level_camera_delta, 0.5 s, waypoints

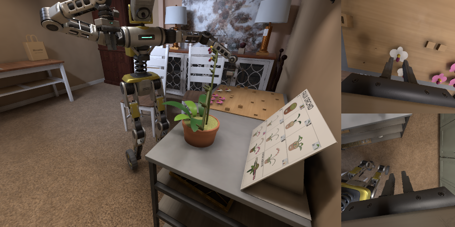R -292 79 859, 8 99 -12, -47 -7 -88, 19. L 497 411 1322, 0 100 0, -49 0 -87, 26. Base. Camera 1244, 0 46 89, 100 0 0

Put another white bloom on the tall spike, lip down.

R500500500 L500534499500500500500 B500500500
